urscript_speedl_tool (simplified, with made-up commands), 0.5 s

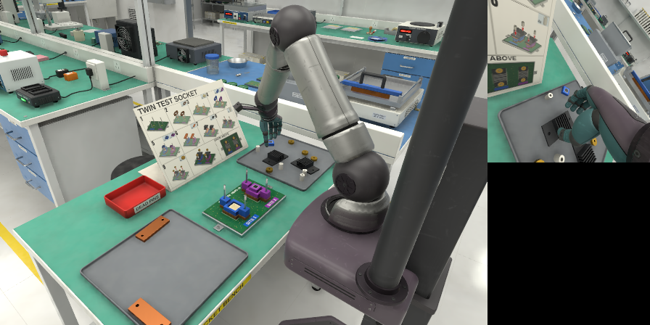R 100 587 1114, 9 100 -2, 16 0 99, 44, tips 15 17 124, 21 76 125, 4 76 126, -12 76 122, -28 78 109. Base. Camera 680, 1 53 85, 100 -1 0

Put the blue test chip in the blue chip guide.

speedl(in_tool([-0.010, 0.168, 0.051, -0.03, 0.01, -0.29]), a=5)
rq_move(139)
set_thumb([0.000, 0.000, 0.000])
set_index([0.000, 0.000, 0.000])
set_middle([0.000, 0.000, 0.000])
set_ring([0.000, 0.000, 0.000])
set_little([0.000, 0.000, 0.000])
set_base([0.000, 0.000, 0.000])
